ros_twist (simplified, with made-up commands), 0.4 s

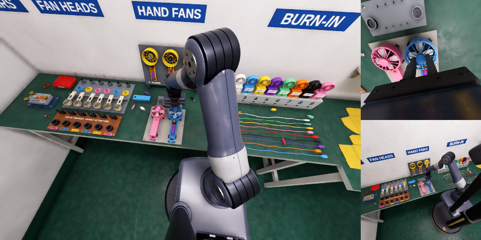R 453 244 84, 0 0 -100, 11 -99 0, 26. Base. Camera 7 162 743, 49 6 -87, 11 -99 0

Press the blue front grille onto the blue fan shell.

twist: {linear: {x: 0.000, y: 0.001, z: -0.014}, angular: {x: -0.01, y: -0.02, z: 0.02}}
gripper: {position: 0.020}
cmd_vel: {linear: {x: 0.000, y: 0.000}, angular: {z: 0.000}}
